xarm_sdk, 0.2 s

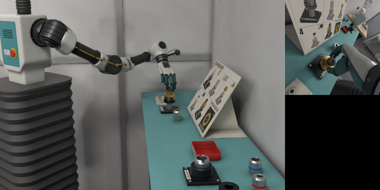R 549 -409 126, 1 0 -100, -50 -87 -1, 39, tips 15 20 124, 24 74 126, 6 74 126, -10 40 66, -21 39 59. Base. Camera -884 -1444 578, 73 63 -27, 65 -76 -2
arm.set_servo_cartesian([548.7, -408.9, 126.4, -179.6, -0.3, -30.0])
arm.set_gripper_position(343)
arm.move_thumb(14.8, 19.9, 124.2)
arm.move_index(23.9, 73.5, 125.6)
arm.move_middle(6.3, 73.7, 125.6)
arm.move_ring(-10.1, 40.4, 65.7)
arm.move_little(-21.2, 38.5, 59.2)
base.move(0.0, 0.0, 0.0)

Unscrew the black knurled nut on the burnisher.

arm.set_servo_cartesian([547.4, -408.9, 127.2, -179.6, -0.2, -37.5])
arm.set_gripper_position(341)
arm.move_thumb(14.9, 20.0, 124.3)
arm.move_index(23.9, 73.3, 125.6)
arm.move_middle(6.3, 73.9, 125.7)
arm.move_ring(-10.2, 40.4, 65.8)
arm.move_little(-20.9, 38.5, 59.2)
